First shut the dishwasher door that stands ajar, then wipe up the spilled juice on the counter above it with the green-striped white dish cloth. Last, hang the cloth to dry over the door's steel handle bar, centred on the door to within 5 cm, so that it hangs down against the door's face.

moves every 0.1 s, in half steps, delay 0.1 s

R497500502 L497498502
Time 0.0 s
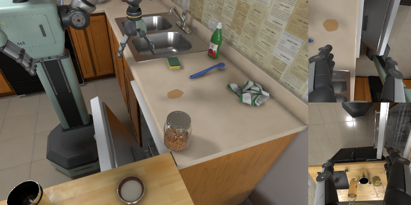C543 R383588380499600501595500533126t500425645i523574647m500574647r477574647e327527435 L481608450499600500405499467126t500576645i523426647m500426647r477426647e455525522

R497504502 L497502502
R497512502e504518500 L497512502e501514495
R495526503e505532501 L498526501e500530496
R495540503e504544500 L498538501e501540495
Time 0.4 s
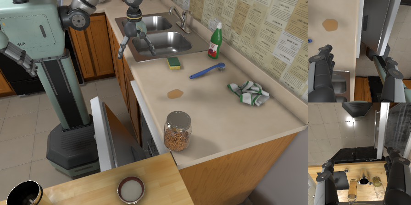C543 R383590380499600501595501532126t500425645i523574647m500574647r477574647e327528434 L481610450499600500405499467126t500576645i523426647m500426647r477426647e455527522

R497548502e499546494 L497546499e504544495
R497550502e497546490 L496548500e507546496
R497544502e501544495 L497542502e502544496
R497540502e504544500 L498538504e500540496
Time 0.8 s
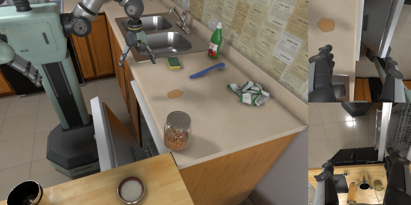C543 R383601380499600501595501532126t500425645i523574647m500574647r477574647e326537433 L481621450499600500405499467126t500576645i523426647m500426647r477426647e456536522

R497538502e507544501 L497536502e500540496
R497540502e506544499 L497538502e501542495
R497538502e504542500 L498536501e500540496
R497538502e505544501 L497536502e500540496
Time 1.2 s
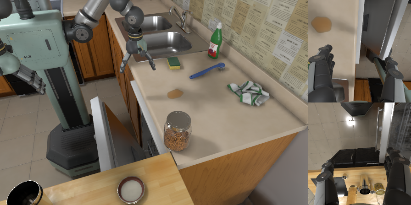C543 R383611380499600501595501533126t500425645i523574647m500574647r477574647e326548433 L481630450499600500405499467126t500576645i523426647m500426647r477426647e456547522

R497534502e508542502 L497534502e500538496
R498536504e504542500 L497538502e500540496
R497538502e504542500 L498536501e500540496
R497534502e509544504 L498532501e497538495
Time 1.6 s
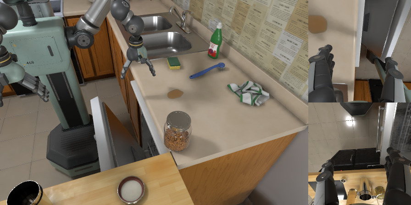C543 R383618380499600501595500533126t500425645i523574647m500574647r477574647e326554433 L481638450499600500405499467126t500576645i523426647m500426647r477426647e456553522

R497522502e513538511 L497520502e494532494
Re509520508 L497506502
hold
hold
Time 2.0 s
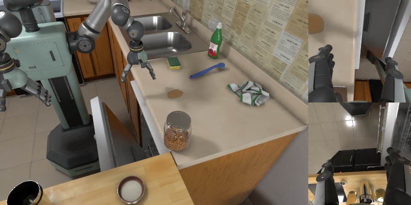C543 R383622380499600501595501532126t500425645i523574647m500574647r477574647e327561435 L481641450499600500405499467126t500576645i523426647m500426647r477426647e455560522

hold
hold
R496528514504500491500t500501500i500499500m500499500r500499500e448500458 Lt500498500i500502500m500502500r500502500
R498552529508500482500t500505500i500495500m500495500r500495500 Lt500495500i500505500m500505500r500505500
